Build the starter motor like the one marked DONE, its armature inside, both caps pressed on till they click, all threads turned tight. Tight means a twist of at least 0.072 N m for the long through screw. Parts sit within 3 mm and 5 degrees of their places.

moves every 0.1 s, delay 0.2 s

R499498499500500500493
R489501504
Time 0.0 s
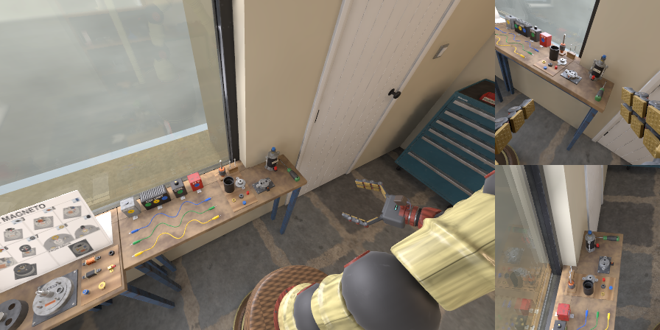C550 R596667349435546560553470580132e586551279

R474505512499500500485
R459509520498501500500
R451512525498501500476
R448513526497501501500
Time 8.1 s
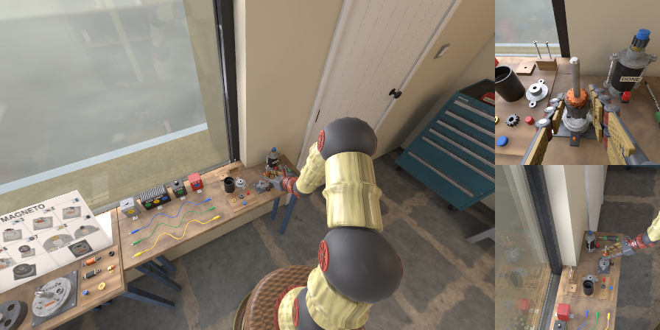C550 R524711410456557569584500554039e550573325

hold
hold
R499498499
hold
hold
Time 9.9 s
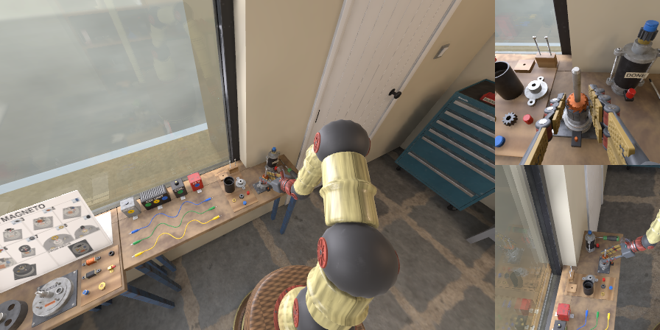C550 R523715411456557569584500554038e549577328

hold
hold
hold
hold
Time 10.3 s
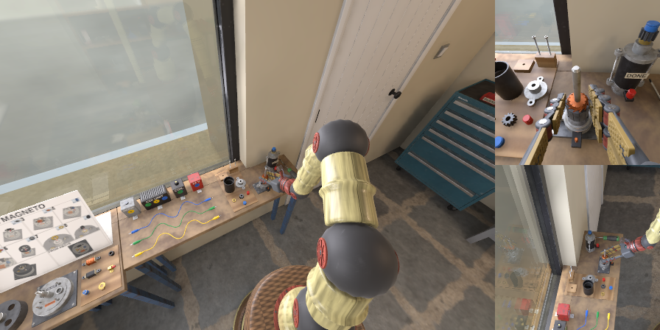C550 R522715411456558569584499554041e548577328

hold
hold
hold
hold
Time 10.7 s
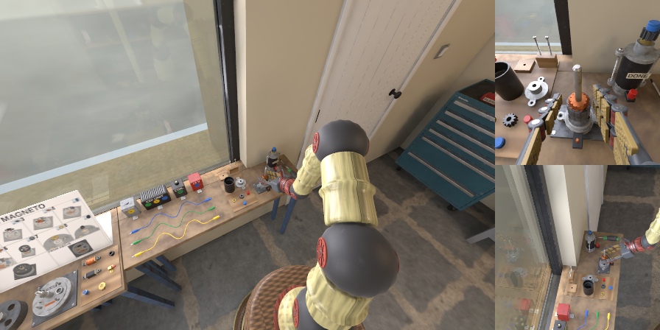C550 R522715411456557569584500554052e548577328

hold
hold
hold
hold
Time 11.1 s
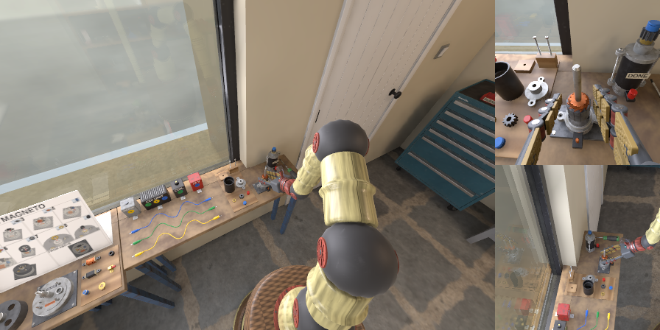C550 R522715411456557569584500554052e549577328

R507490489
R512482478500499500506
R510479469500497500500
R501484466500494500519
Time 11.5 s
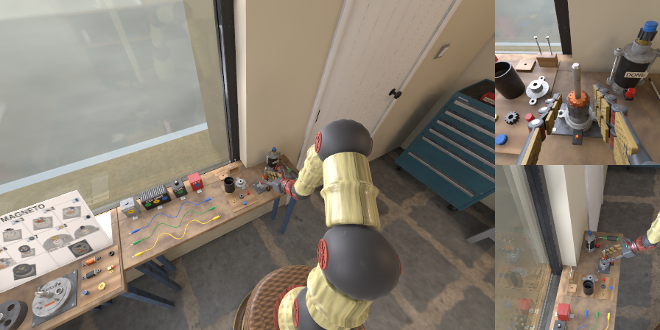C550 R525712406455557569584499555052e551574324

R480490468500489500500
R460495473500485500530
R449500482499482500500
R445502490499480501528
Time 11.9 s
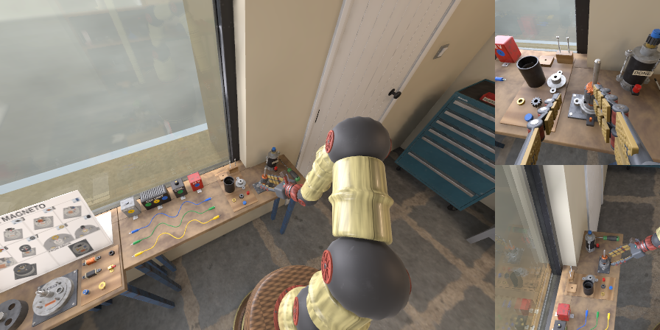C550 R517708395447557562575499566060e549569320

R445504500500480501500
R447507506500481501500
R457508513500485500500
R469507516500490500500
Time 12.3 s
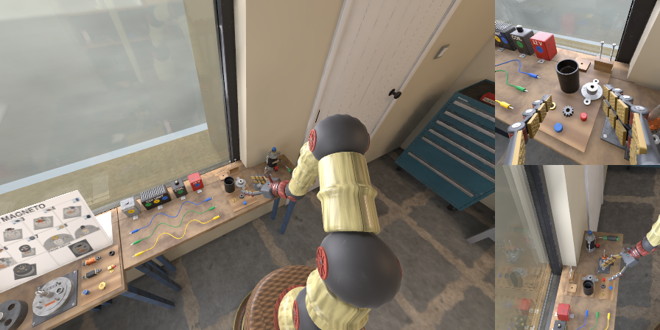C550 R495710394432558545555500584088e542572326

R484503511
Re497505513
R500498498
hold
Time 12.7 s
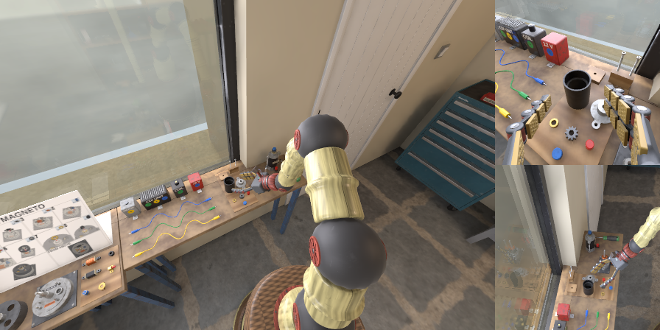C550 R487712398428558538547500588088e538575330

R498500500
R492506505
R485512509500499500496
R482514510
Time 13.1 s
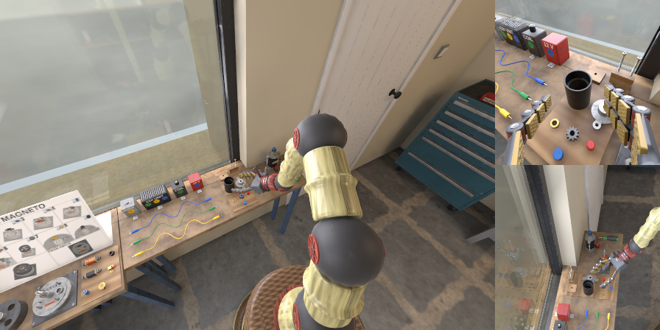C550 R485713399428558539547500588088e537577332

R482513509500500500490
R484511507
R485510506501501500488
R487508506
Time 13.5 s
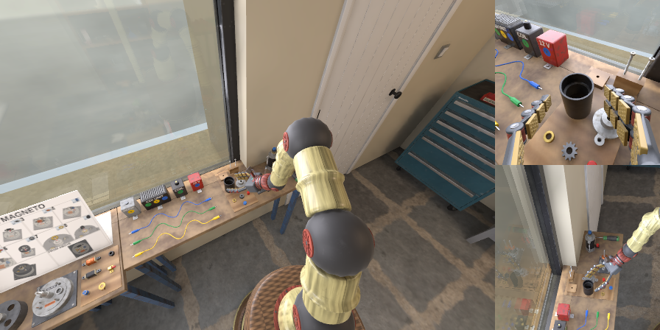C550 R478720403428558538546500589085e532583336

R490507504
R495503503
R499500500
hold
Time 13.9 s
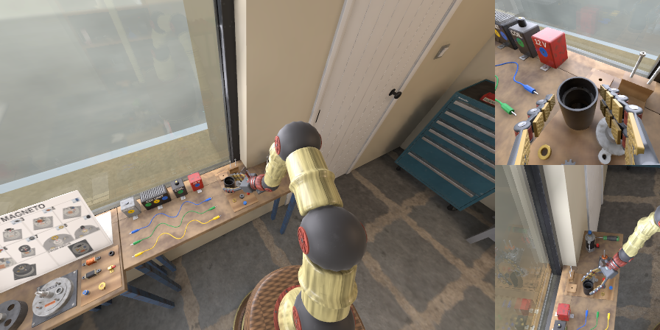C550 R474723406428558539547500588076e529587338

R501498498500500500472
hold
hold
hold
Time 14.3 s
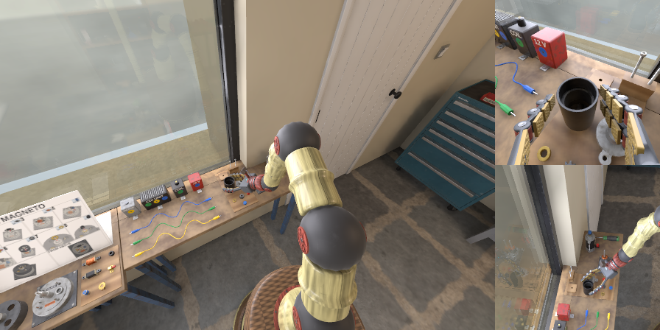C550 R473723406428558539547499588076e529586338

hold
hold
hold
hold
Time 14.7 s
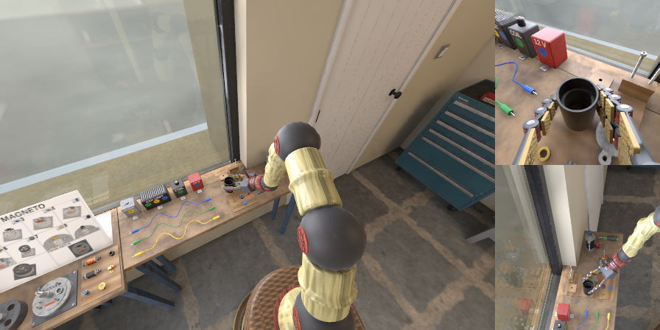C550 R473723406428558539547499588057e529586338

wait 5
R502499499
hold
hold
R505481499500501500500
R511463500500504500500
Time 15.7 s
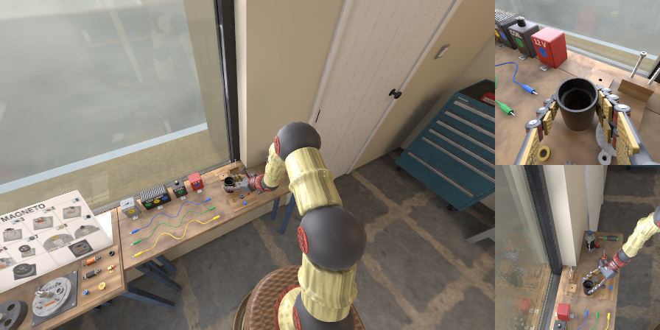C550 R474723406428558539547499588057e529587338

R521449503501507501500
R530449502500510501500
R536452504500512501500
R539455506500513500500
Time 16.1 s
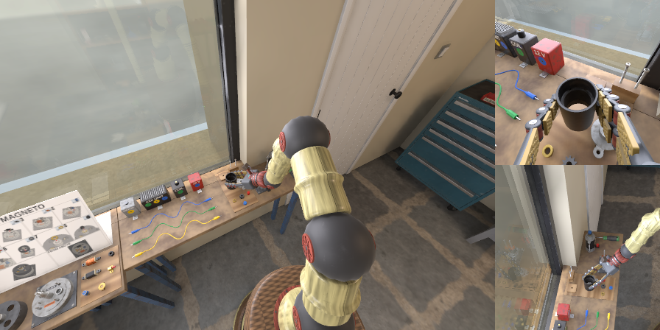C550 R480710405431558544554500584057e534573328

R541458506500514500500
R543459506501515500500
R545462506501515500500
R546464505501513500500
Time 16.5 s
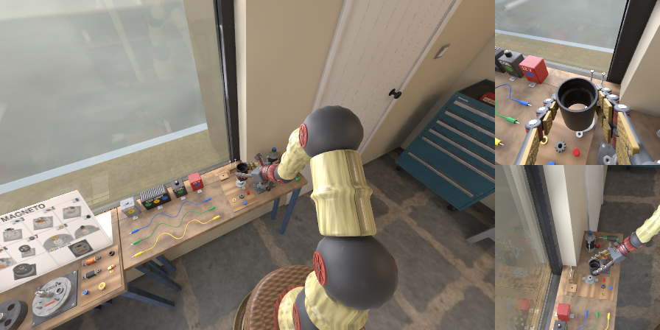C550 R496692407441558556569500572057e539559315

R546469506500512500500
R544477506500510500500
R534493504501507500500
R521511503501504500500e508509513
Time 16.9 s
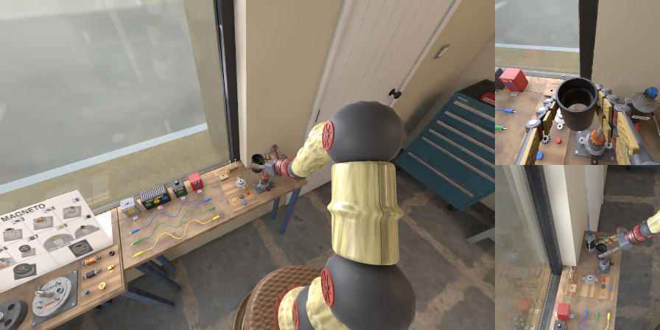C550 R515680410452558566581500558057e544552305

R509528501e505518525
R503536501500501500500e504524531
R501538498500501500500e503525529
R500530498
